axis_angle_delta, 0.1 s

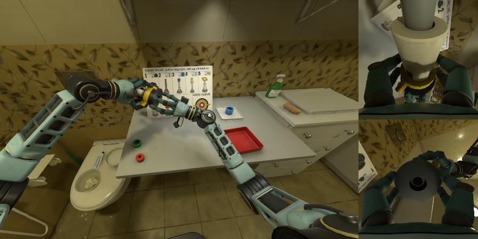R 588 -16 1044, 45 85 27, -88 36 32, 80, tips 19 -49 131, 19 48 132, -19 48 132, -19 -49 132. L 616 39 1062, 60 -63 -49, 28 -41 87, 44, tips 19 31 130, 19 -30 130, -19 -44 131, -19 43 131. Base. Head -11 41. Camera 137 -16 1322, 73 -15 -66, -20 -98 0

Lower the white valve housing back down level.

right position: 0.0 -0.1 0.0; rotation: -0.46 -0.84 -0.28 37.0; gripper: 6.5; thumb: -0.1 2.5 -0.1; index: 0.0 -4.1 -0.6; middle: 0.0 -4.1 -0.6; ring: 0.0 4.3 -0.7
left position: 0.0 0.0 0.0; rotation: 0.45 0.84 0.29 1.7; gripper: 3.0; thumb: 0.0 -1.8 -0.4; index: 0.0 3.0 -1.1; middle: 0.0 4.3 -1.1; ring: 0.0 -4.2 -1.1
base: 0.0 0.0 0.0
